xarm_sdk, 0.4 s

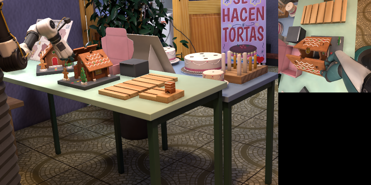R 466 -344 145, 84 4 -54, -42 -58 -70, 2, tips 15 36 124, 24 52 126, 8 53 124, -10 40 59, -20 38 54. Base. Camera -1512 -1041 536, 94 17 -29, 16 -99 -7
arm.set_servo_cartesian([466.3, -344.4, 144.6, -127.6, -28.1, -67.5])
arm.set_gripper_position(15)
arm.move_thumb(15.3, 35.9, 123.8)
arm.move_index(23.6, 52.5, 126.2)
arm.move_middle(7.6, 52.7, 123.9)
arm.move_ring(-9.7, 39.9, 58.8)
arm.move_little(-20.1, 37.9, 54.2)
base.move(0.0, 0.0, 0.0)

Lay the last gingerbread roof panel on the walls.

arm.set_servo_cartesian([462.8, -350.5, 138.4, -127.5, -27.8, -67.9])
arm.set_gripper_position(0)
arm.move_thumb(19.2, 71.1, 106.1)
arm.move_index(18.6, 32.5, 116.8)
arm.move_middle(5.4, 39.2, 116.3)
arm.move_ring(-9.9, 40.0, 58.3)
arm.move_little(-19.3, 37.8, 54.5)
base.move(0.0, -0.1, 0.0)
